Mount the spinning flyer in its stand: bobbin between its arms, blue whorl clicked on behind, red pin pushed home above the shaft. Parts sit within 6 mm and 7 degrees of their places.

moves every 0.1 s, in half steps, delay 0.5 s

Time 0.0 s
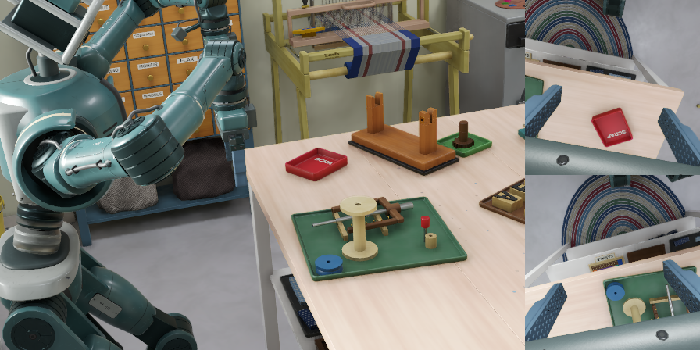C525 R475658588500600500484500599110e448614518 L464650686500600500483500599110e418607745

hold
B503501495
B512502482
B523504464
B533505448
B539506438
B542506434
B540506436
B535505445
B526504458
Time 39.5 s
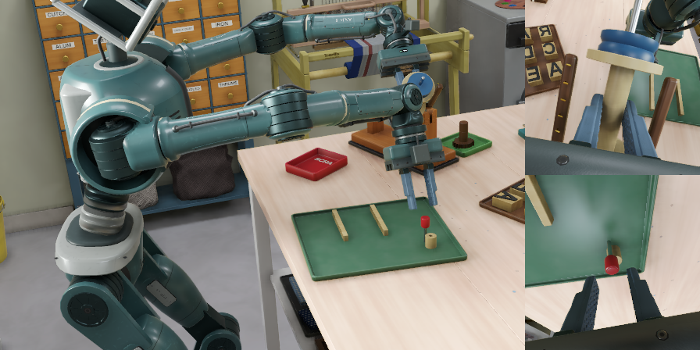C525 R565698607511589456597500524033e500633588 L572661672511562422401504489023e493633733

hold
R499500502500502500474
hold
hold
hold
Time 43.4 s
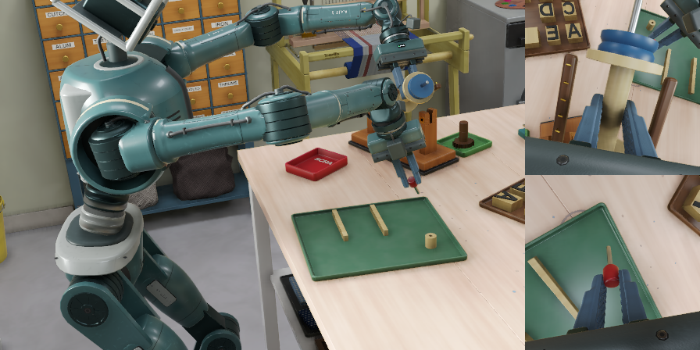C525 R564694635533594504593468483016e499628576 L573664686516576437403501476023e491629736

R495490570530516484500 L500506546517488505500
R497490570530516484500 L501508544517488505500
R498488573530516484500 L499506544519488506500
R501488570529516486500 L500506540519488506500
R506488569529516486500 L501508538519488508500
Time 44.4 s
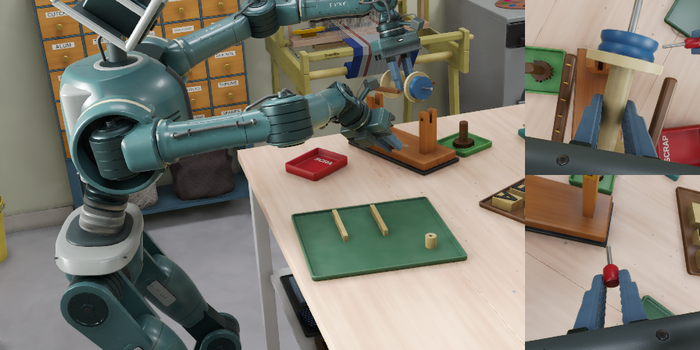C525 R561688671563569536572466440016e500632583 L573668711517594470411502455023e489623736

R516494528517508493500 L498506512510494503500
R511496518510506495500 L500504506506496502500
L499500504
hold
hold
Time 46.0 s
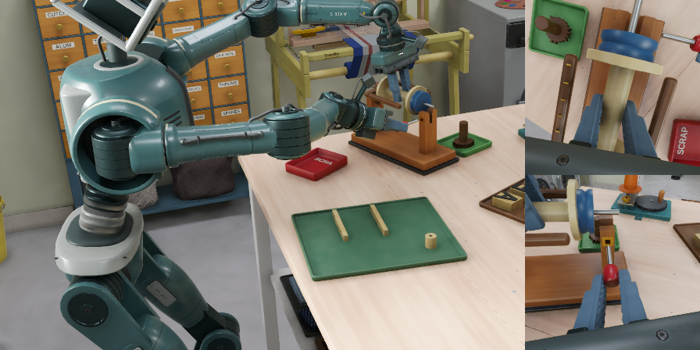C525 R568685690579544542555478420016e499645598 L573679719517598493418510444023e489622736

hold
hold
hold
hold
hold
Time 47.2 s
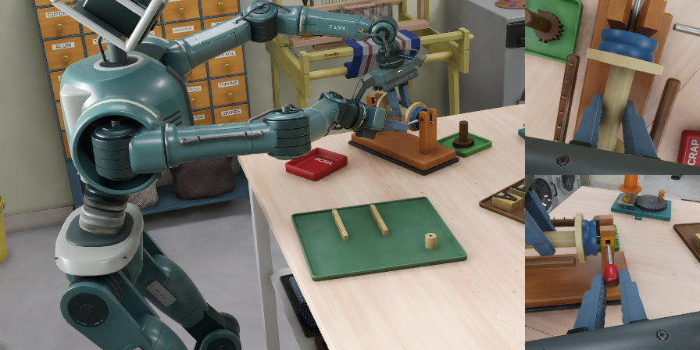C525 R568685690579544542555478420016e499645598 L573688719518598493418511444023e489626738

R512502508
R514500509
R510500507
R505498504
R504498501
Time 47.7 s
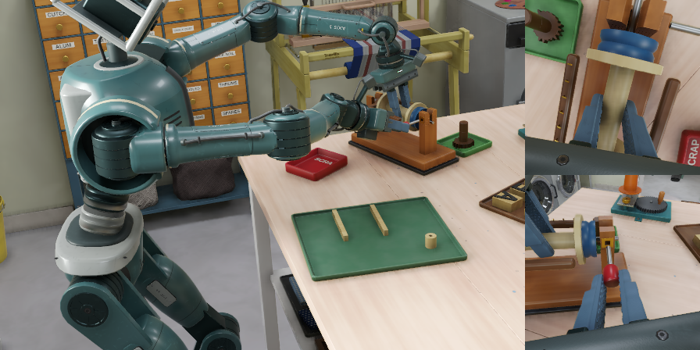C525 R569686691580543542555478419016e499646599 L573688719518598493418511444023e489626738

hold
hold
hold
R505498504
R508498507 L495498496
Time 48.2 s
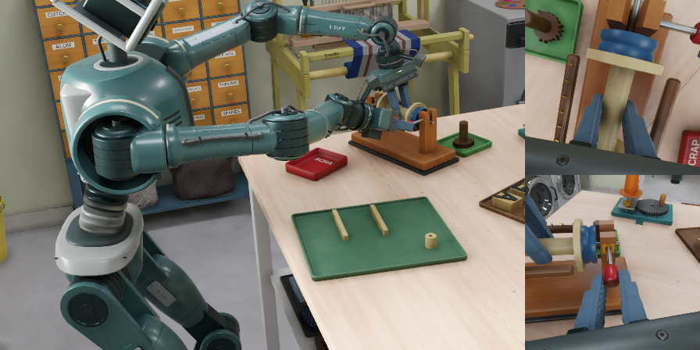C525 R572686693580542542555478419016e499647602 L573688719519598493418512444023e489626738

R513498510
R519498512 L493496496
R522498515
R522498515
R522498515
R521498515
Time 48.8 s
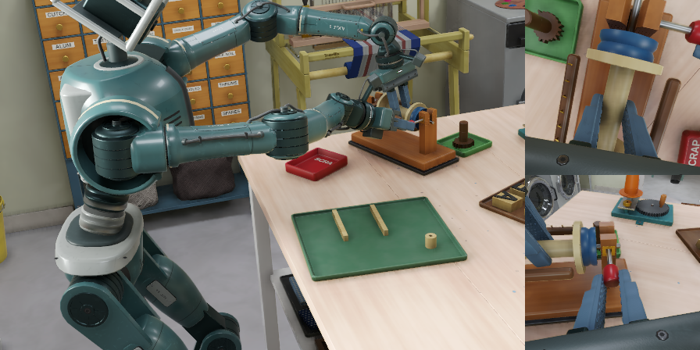C525 R573686693580542542554478419016e498647603 L573688719519598493418512444023e489626738

R517498512
R514498509
hold
L492498491
hold
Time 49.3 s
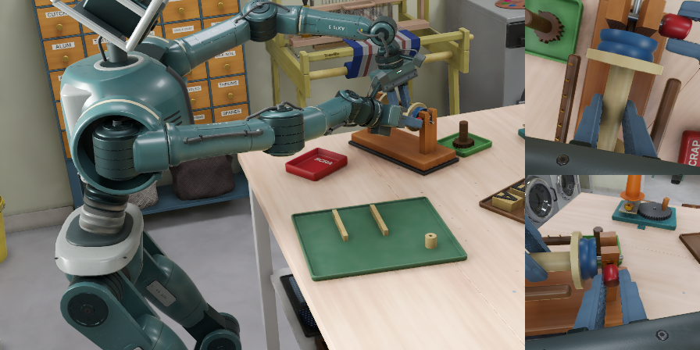C525 R578686697580542542554478419016e497648609 L573688719519598493418512444023e489626738

hold
R505498504
R501498503 L494498494
R500498500
R496498499501500498510 L495500494499504502512
R496498499500500500508
hold
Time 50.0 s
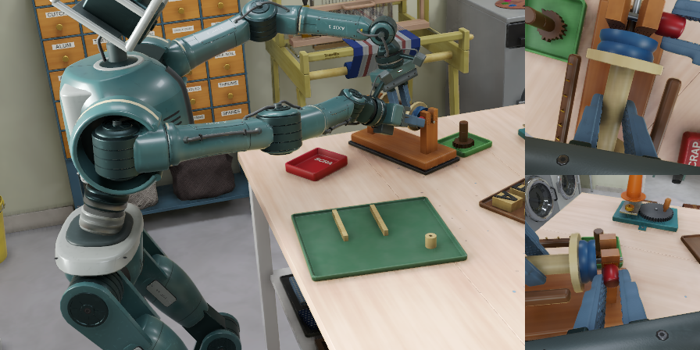C525 R579686698580543543555478420016e496648612 L573688719520598494419513443023e489626738

hold
R499500497 L499500502
R490498493 L497488501
R478494485501500498511 L495472503500500500508
R465486477 L492452504
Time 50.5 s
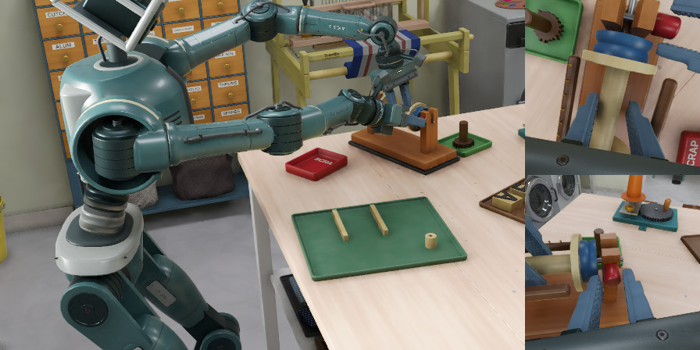C525 R579686697580543543555478419024e496648612 L572688718519598493418512444035e489626738

R458476472500500500520e514472448 L491436503500500500519
R460460475 L491422503
R467452479 L491418501
R478456485 L495432503
R484468491 L497450501
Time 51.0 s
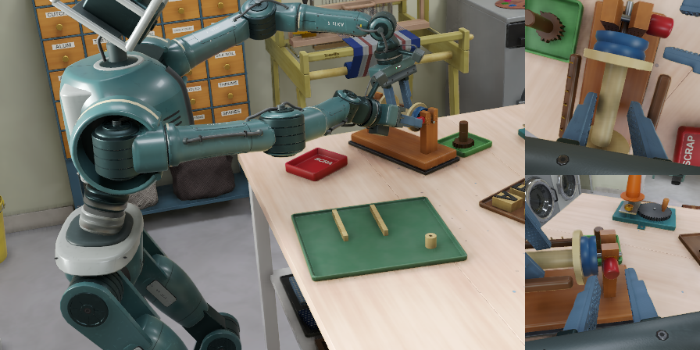C525 R575685695580542543555477419034e497648608 L572684719519598493418512444041e488624738

R492484498 L498476499
L500492500
R501500498
hold
R500500500
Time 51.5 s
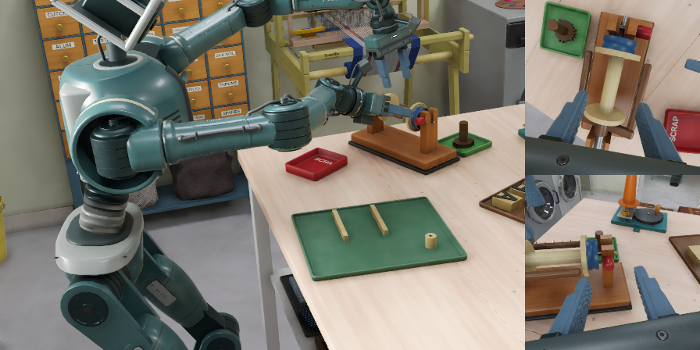C525 R566674690580542543555478419049e500639596 L570664720519598493418512444055e486615738

hold
hold
hold
L502502501
hold
hold
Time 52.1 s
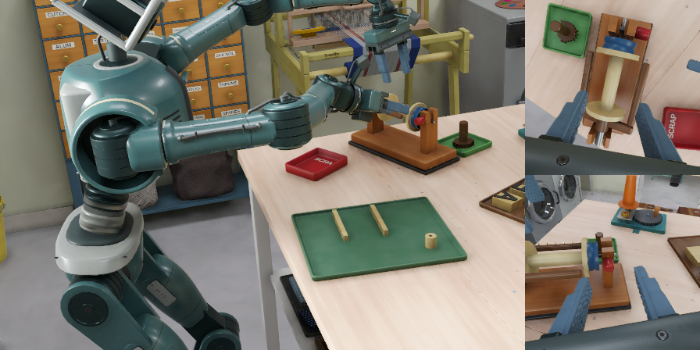C525 R566673689580542543555478419049e500639595 L570663720519598493418512444055e486615738

hold
hold
hold
hold
hold
hold
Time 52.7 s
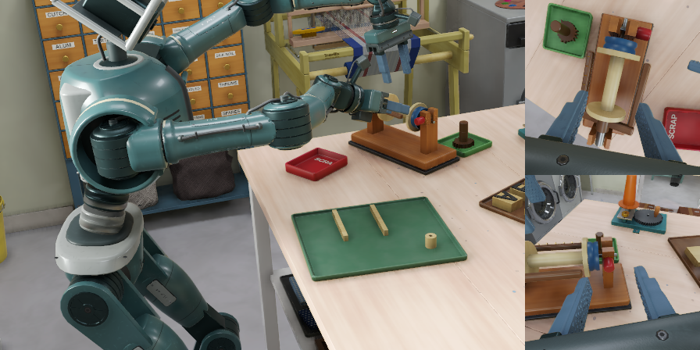C525 R566673689580542543555477419049e500639595 L570664720519598493418512444055e486615738

hold
hold
hold
hold
hold
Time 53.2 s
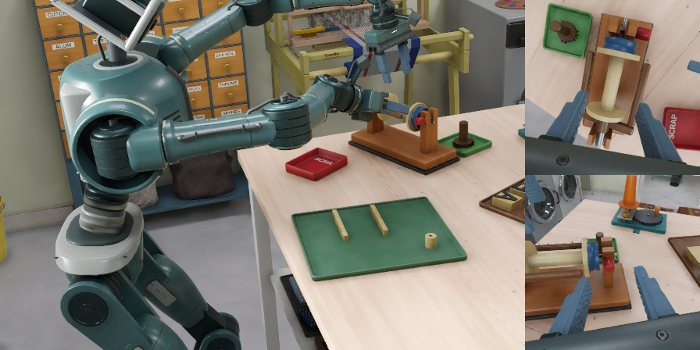C525 R566673689580542543555478419049e500639595 L570664720519598493418512444055e486615738

done
